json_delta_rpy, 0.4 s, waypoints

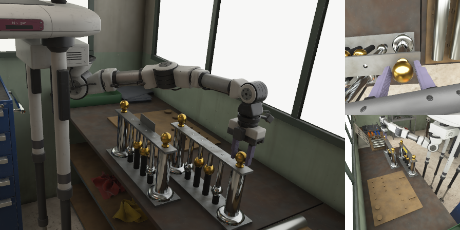R 531 -616 1060, 0 0 -100, 6 -100 0, 47. Base. Camera -270 -1229 1563, 59 72 -36, 79 -60 9

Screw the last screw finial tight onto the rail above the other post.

{"arm": {"position": {"x": -0.1, "y": -0.4, "z": -0.2}, "rotation": {"roll": -0.1, "pitch": -0.2, "yaw": 16.1}}}
